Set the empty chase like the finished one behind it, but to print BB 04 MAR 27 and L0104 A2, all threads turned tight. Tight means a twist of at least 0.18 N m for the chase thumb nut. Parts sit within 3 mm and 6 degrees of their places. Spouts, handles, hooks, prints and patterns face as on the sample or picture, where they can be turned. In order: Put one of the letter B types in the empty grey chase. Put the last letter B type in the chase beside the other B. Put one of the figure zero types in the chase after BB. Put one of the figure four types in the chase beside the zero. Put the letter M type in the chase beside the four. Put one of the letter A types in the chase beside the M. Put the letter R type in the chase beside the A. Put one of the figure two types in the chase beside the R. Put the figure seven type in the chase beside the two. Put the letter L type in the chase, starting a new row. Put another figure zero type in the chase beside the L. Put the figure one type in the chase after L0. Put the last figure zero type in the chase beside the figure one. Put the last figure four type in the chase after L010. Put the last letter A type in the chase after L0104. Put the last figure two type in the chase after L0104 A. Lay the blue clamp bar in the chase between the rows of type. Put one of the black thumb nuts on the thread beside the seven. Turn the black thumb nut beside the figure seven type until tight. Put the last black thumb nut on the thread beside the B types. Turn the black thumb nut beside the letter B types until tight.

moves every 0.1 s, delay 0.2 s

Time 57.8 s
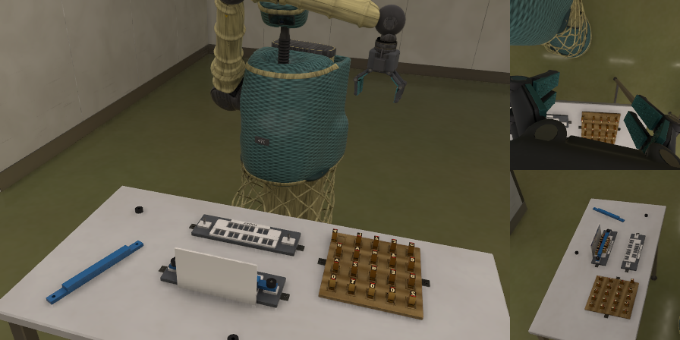C529 R600622586500600501587500451112e485545618

hold
B501500504
B503500514
B507500529
R501500500 B510500543
B513501555
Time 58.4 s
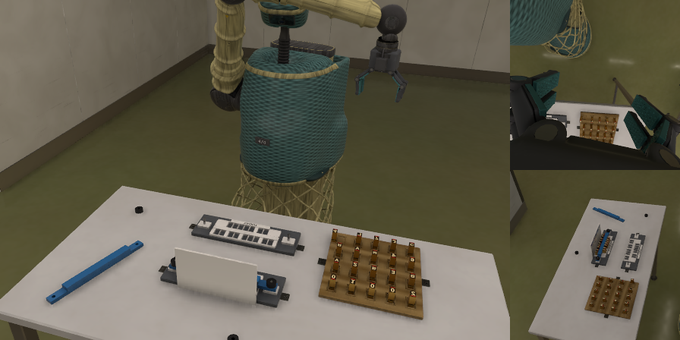C529 R602622587500600500588500453112e486545616

B515501564
R501500500 B517501570
B518501573
B518501574
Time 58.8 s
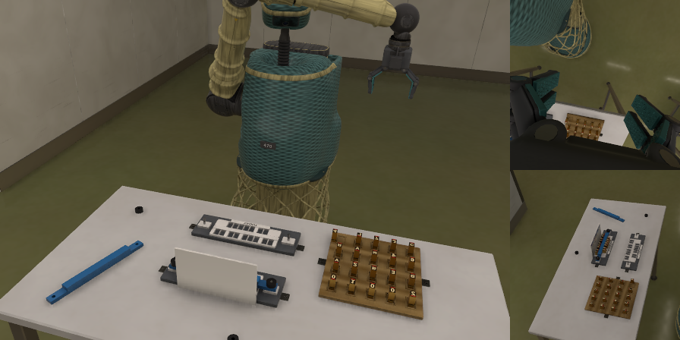C529 R614622594500600500595500469112e494545605

B517501571
R500500501 B515501566
B514501557
B511501546
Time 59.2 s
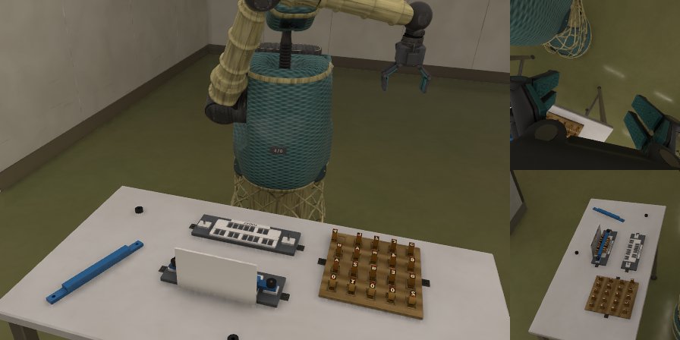C529 R627622606500600500600501490112e508545590

B508500532
R499500500 B505500518
hold
R499499499
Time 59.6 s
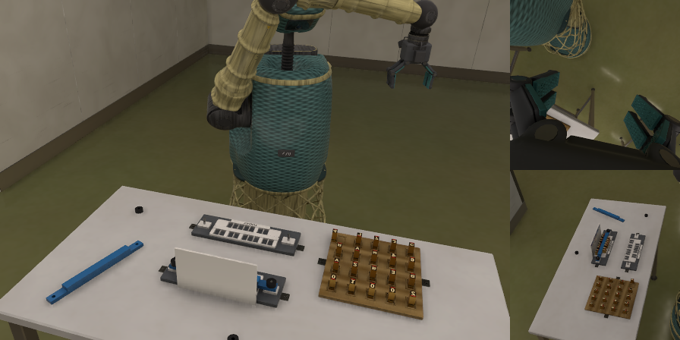C529 R634622614499600500600501503112e518545583

hold
R500500500
hold
hold
hold
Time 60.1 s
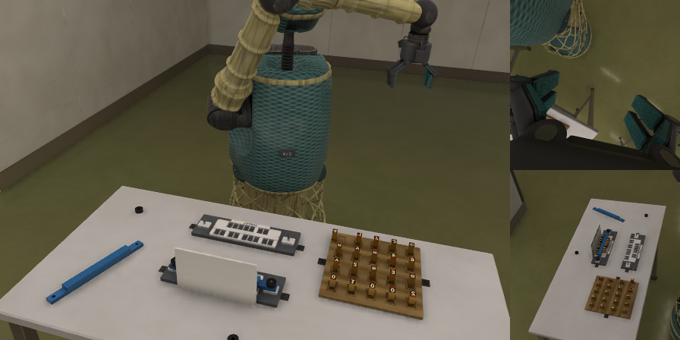C529 R633622614500600500600500503112e519545582

R499501497500501500500e499503493
R498502493e498507485
R496504486501503500500e496512476
R494506480502505500495e494516470
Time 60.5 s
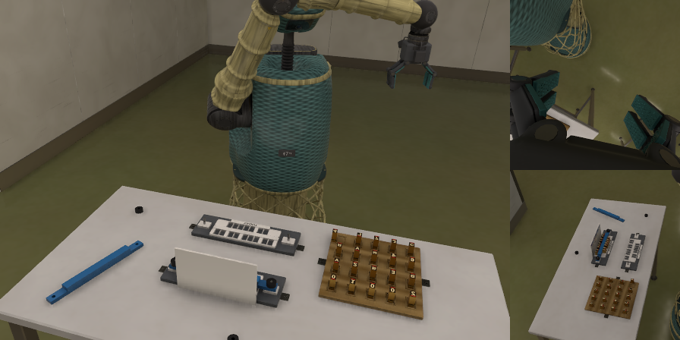C529 R633622613500600500600500502112e519546580

R491509471502507500500e488514472
R488512463502509500494e482509477
R486514456503510500500e478508478
R485515451503511499497
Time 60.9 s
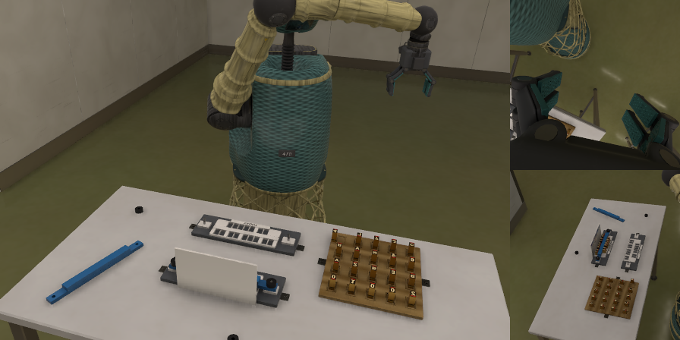C529 R630625603500600503600500494104e516551569

R483517445503513499500
R482518442503514499495e472511476
R481518441503514499500e473511478
R481518441503514499496e473513478
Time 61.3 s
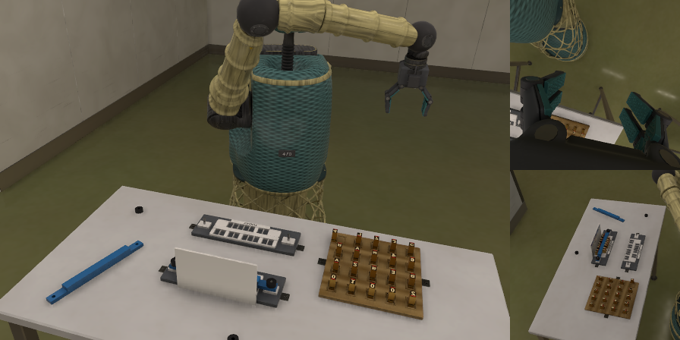C529 R623632581502600508597500476096e505556559

R482518440503514499500e474515478
R482518439503514499496e475515480
R481518439503514498500e475516481
R481519440503514498496e476517482
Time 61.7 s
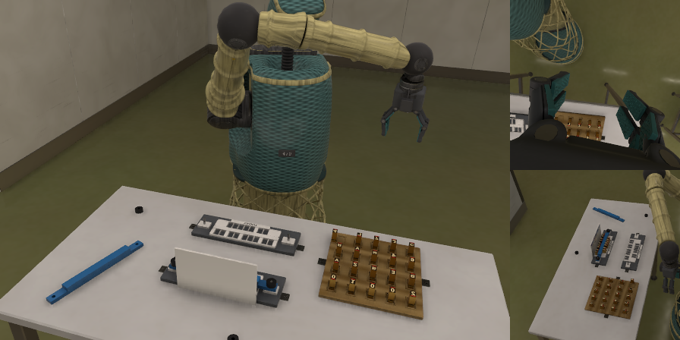C529 R615641555506599513590500456087e493562549

R481518439502514498500e478517483
R481519439502514498496e479518483
R481518440502514498500e480518484
R481519440502514497496e482519485
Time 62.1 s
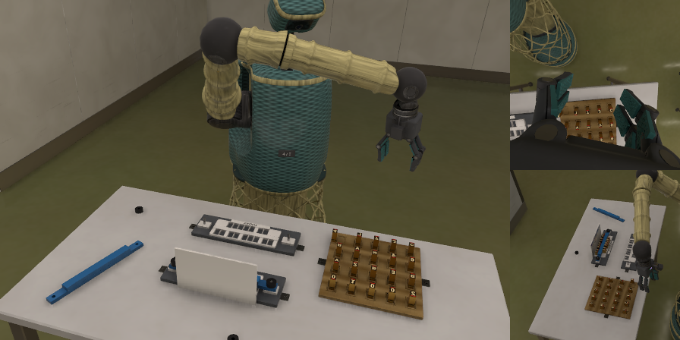C529 R606649529512598515579500438078e483570540

R481518439502514497500e483519486
R481517442502514497497e485519486
R483516447501513497500e488518488
R485515452501511498500e491517490
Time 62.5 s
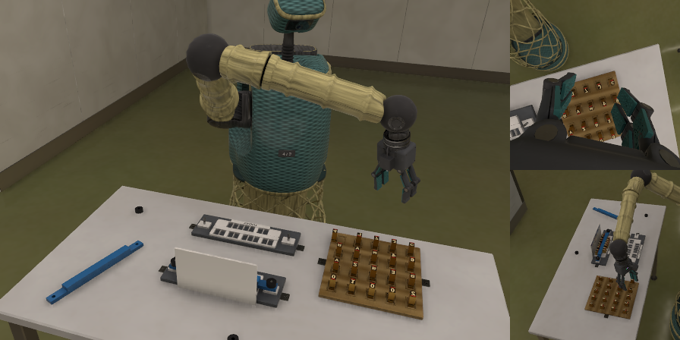C529 R598656506518597516566500425072e475578533

R487512460501509498500e493514491
R490509468500507498497
R493506477500505499500
R495505484500504499500
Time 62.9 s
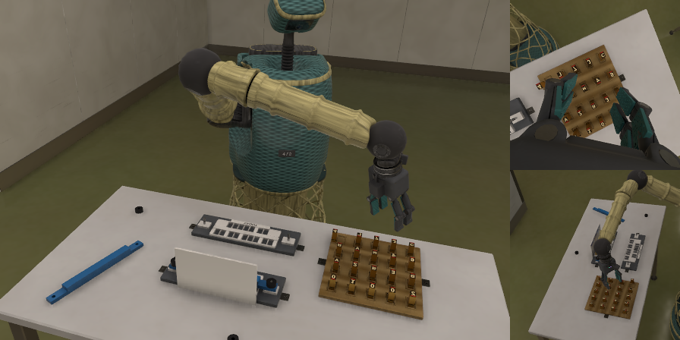C529 R590664483525596516551501414066e470586528

R498503490
R498501495499502500500
R499500498
hold
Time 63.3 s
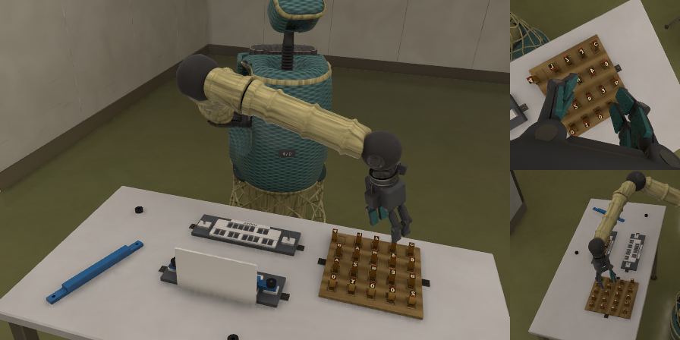C529 R588666477527595515547500412066e469589526

R501500500
hold
hold
hold
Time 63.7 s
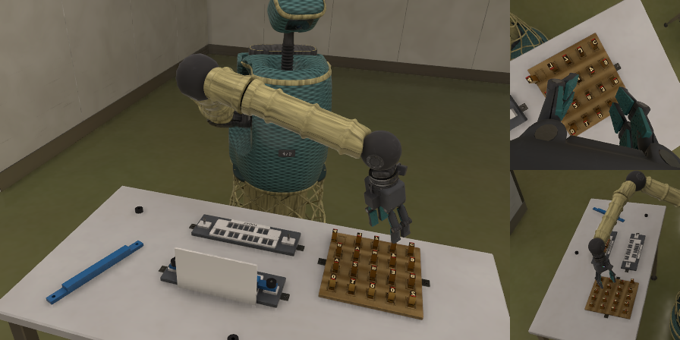C529 R588666476527595514546500411066e469589526

hold
R501499501
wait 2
R500500500
hold
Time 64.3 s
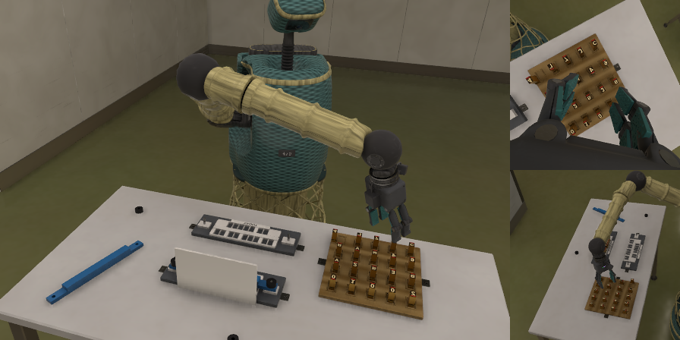C529 R588665477527595514546500411066e469589527

R500500500501501500497
R500500500501503499500
R500500499500507499494
R499499498500511498500
R499499498501516497492
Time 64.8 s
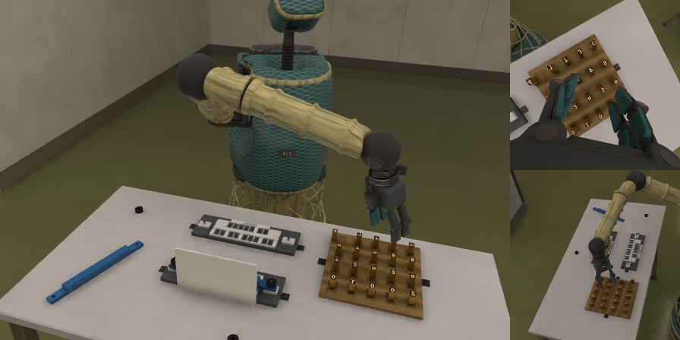C529 R588666476528595514543500410060e468589526

R498500497502522496500e492486510
R497504496501525496493
R498509497500525496500
R498517497500523496495
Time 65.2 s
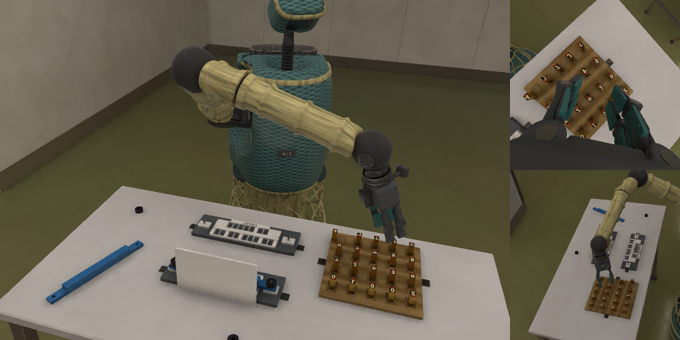C529 R588666475535594506517500402047e466585529

R498524497500520496500
R498525497500516497500
R499522498500512498500e507493504
R499519499499508498497e508495503
